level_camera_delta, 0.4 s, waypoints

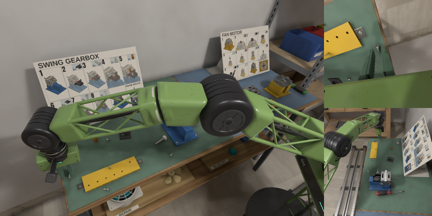R -277 656 350, -1 100 0, -91 -1 -40, 18. Base. Camera 680, 5 67 74, 100 -8 0

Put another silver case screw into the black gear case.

R504528491500507499500 B500500500
